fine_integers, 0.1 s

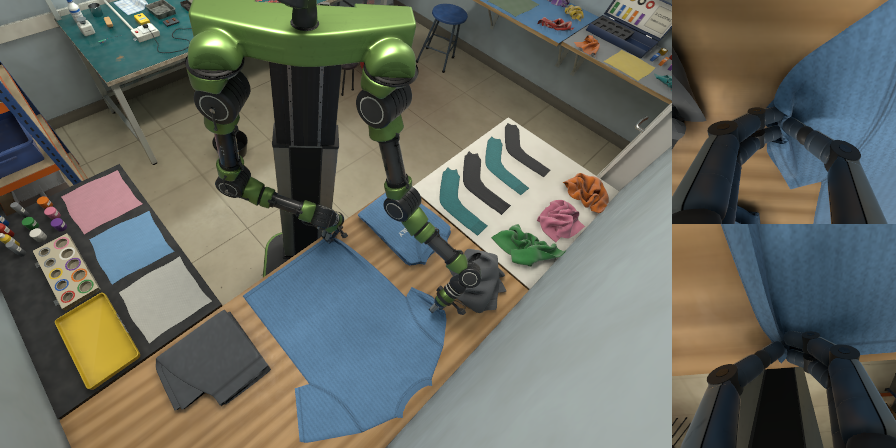R 118 116 796, 1 -1 -100, 64 -77 1, 0, tips 0 -8 143, 12 8 144, -12 9 144. L 432 524 796, -2 2 -100, 57 -82 -3, 0, tips 0 8 142, 12 -9 145, -12 -9 144. Base. Camera 919 18 2160, -54 7 -84, 3 100 7
11801,11609,79639,29456,10637,80,0,0,-793,14254,1152,825,14415,-1151,878,14424,43216,52395,79638,-29747,-9263,257,0,0,762,14245,1151,-899,14459,-1152,-885,14437,0,0,0

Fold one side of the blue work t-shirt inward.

11990,11350,79499,29456,10636,93,0,0,607,13554,1151,-213,14027,-1151,-183,14029,43312,52169,79617,-29750,-9268,250,0,0,-739,13545,1151,401,13959,-1151,415,13937,-2,16,-3
